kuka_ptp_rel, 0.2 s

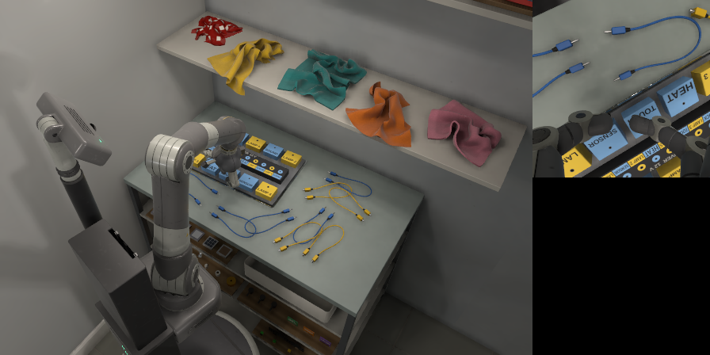R joints -34 10 -8 116 -1 57 -72, 462 256 94, 2 19 -98, 26 95 19, 19, tips 0 -22 158, 30 125 157, 0 20 160, -30 125 157. Torso joints 602. Base. Camera -233 -691 1381, 46 48 -74, 73 -69 0

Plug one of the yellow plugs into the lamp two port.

PTP_REL {A1 0.76, A2 -0.39, A3 -6.50, A4 0.67, A5 1.78, A6 0.14, A7 -3.99}
GRIP(19.0)
